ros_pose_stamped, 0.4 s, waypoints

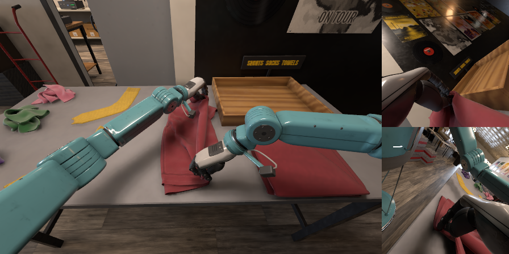R 415 -49 865, -1 0 -100, 2 100 0, 0, tips 4 49 120, 20 39 121, 4 65 124. L 751 -56 943, 53 -41 -74, -59 45 -68, 0, tips 13 -39 124, 21 -52 126, 4 -54 126. Base. Head 0 43. Camera 189 0 1277, 73 0 -68, 0 -100 0
right_pose: {position: {x: 0.4148, y: -0.0485, z: 0.8650}, orientation: {x: -0.008, y: -1.000, z: -0.002, w: 0.005}}
right_gripper: {position: 0.0000}
right_thumb: {thumb_x: 0.0043, thumb_y: 0.0491, thumb_z: 0.1196}
right_index: {index_x: 0.0200, index_y: 0.0393, index_z: 0.1212}
right_middle: {middle_x: 0.0039, middle_y: 0.0648, middle_z: 0.1241}
left_pose: {position: {x: 0.7510, y: -0.0561, z: 0.9432}, orientation: {x: -0.413, y: 0.835, z: -0.326, w: 0.159}}
left_gripper: {position: 0.0000}
left_thumb: {thumb_x: 0.0130, thumb_y: -0.0386, thumb_z: 0.1241}
left_index: {index_x: 0.0215, index_y: -0.0523, index_z: 0.1259}
left_middle: {middle_x: 0.0037, middle_y: -0.0540, middle_z: 0.1262}
base: {forward: 0.0000, left: 0.0000, turn_left: 0.000}
head: {pan: 0.000, tilt: 0.749}

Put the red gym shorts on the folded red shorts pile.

right_pose: {position: {x: 0.4151, y: -0.0483, z: 0.8648}, orientation: {x: -0.008, y: -1.000, z: -0.003, w: 0.007}}
right_gripper: {position: 0.0004}
right_thumb: {thumb_x: 0.0186, thumb_y: 0.0695, thumb_z: 0.1092}
right_index: {index_x: 0.0183, index_y: 0.0272, index_z: 0.1139}
right_middle: {middle_x: 0.0046, middle_y: 0.0587, middle_z: 0.1216}
left_pose: {position: {x: 0.7560, y: -0.0911, z: 0.8882}, orientation: {x: -0.419, y: 0.826, z: -0.338, w: 0.170}}
left_thumb: {thumb_x: 0.0197, thumb_y: -0.0708, thumb_z: 0.1081}
left_index: {index_x: 0.0189, index_y: -0.0303, index_z: 0.1149}
left_middle: {middle_x: 0.0048, middle_y: -0.0418, middle_z: 0.1195}
base: {forward: 0.0002, left: 0.0011, turn_left: 0.000}
head: {pan: -0.003, tilt: 0.749}
